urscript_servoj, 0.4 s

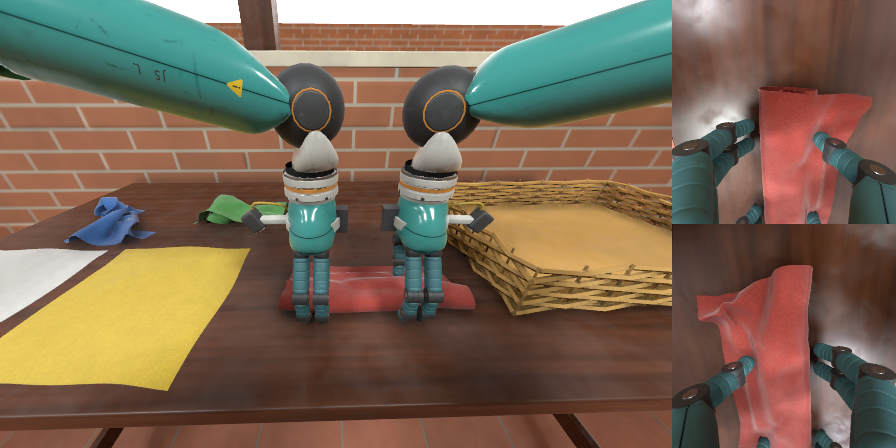R joints 82 44 -84 97 80 -74 -108, 445 -102 18, 1 0 -100, -100 1 -1, 65, tips 0 -41 146, 12 40 147, -12 40 147. L joints 87 33 -87 91 -98 73 76, 440 28 19, 0 0 -100, 100 -2 0, 64, tips 0 41 146, 12 -40 146, -12 -40 147. Torso joints 479. Base. Head 0 29. Camera 199 0 260, 88 0 -48, 0 -100 0
servoj([1.4255, 0.7672, -1.4578, 1.6981, 1.3920, -1.2980, -1.8827]) # right
rq_move(124) # right
set_thumb([0.000, -0.041, 0.146]) # right
set_index([0.012, 0.040, 0.147]) # right
set_middle([-0.012, 0.040, 0.147]) # right
servoj([1.5165, 0.5741, -1.5151, 1.5838, -1.7057, 1.2820, 1.3211]) # left
rq_move(125) # left
set_thumb([0.000, 0.041, 0.146]) # left
set_index([0.012, -0.040, 0.146]) # left
set_middle([-0.012, -0.040, 0.147]) # left
set_torso([0.479])
set_base([0.000, 0.000, 0.0000])
set_head([0.0006, 0.5002])

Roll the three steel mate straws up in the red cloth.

servoj([1.4266, 0.7615, -1.4554, 1.6766, 1.3970, -1.2977, -1.8991]) # right
rq_move(147) # right
set_thumb([0.000, -0.035, 0.146]) # right
set_index([0.012, 0.035, 0.147]) # right
set_middle([-0.012, 0.035, 0.147]) # right
servoj([1.5161, 0.5675, -1.5131, 1.5611, -1.7015, 1.2816, 1.3042]) # left
rq_move(148) # left
set_thumb([0.000, 0.035, 0.146]) # left
set_index([0.012, -0.034, 0.147]) # left
set_middle([-0.012, -0.034, 0.147]) # left
set_base([0.000, 0.000, -0.0001])
